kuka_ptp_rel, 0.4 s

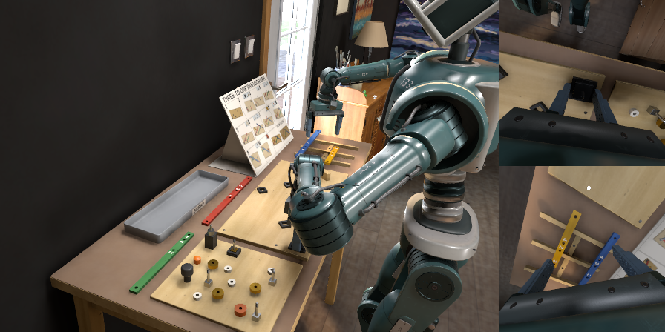R joints 78 80 -89 110 -96 80 -100, 389 -399 104, 1 0 -100, 76 65 1, 110. L joints 53 57 -84 131 59 -84 74, 295 196 23, 0 0 -100, 1 100 0, 42. Torso joints 492. Base. Camera 101 1058 642, 33 -84 -43, -92 -39 4

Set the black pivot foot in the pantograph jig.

R: PTP_REL {A1 -0.02, A2 0.04, A3 -0.01, A4 -0.02, A5 0.01, A6 -0.04, A7 -0.06}
L: PTP_REL {A1 3.51, A2 1.48, A3 3.23, A4 1.16, A5 5.83, A6 -2.93, A7 -1.60}
L: GRIP(22.1)
